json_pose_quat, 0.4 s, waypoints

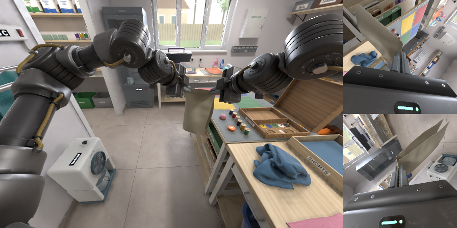R 611 -49 1256, 71 43 -56, -61 0 -79, 2. L 610 59 1257, 72 -42 -56, 61 0 79, 2. Base. Camera 138 20 1451, 80 19 -57, 23 -97 0
{"right": {"position": [0.611, -0.049, 1.256], "rotation": [0.442, -0.689, 0.551, -0.164], "gripper": 0.002}, "left": {"position": [0.610, 0.059, 1.257], "rotation": [0.439, 0.686, 0.555, 0.167], "gripper": 0.002}, "base": [0.000, 0.000, 0.000]}

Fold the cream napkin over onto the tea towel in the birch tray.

{"right": {"position": [0.609, -0.050, 1.257], "rotation": [0.440, -0.694, 0.546, -0.164], "gripper": 0.000}, "left": {"position": [0.609, 0.059, 1.257], "rotation": [0.441, 0.683, 0.558, 0.169], "gripper": 0.000}, "base": [0.082, 0.000, 0.001]}
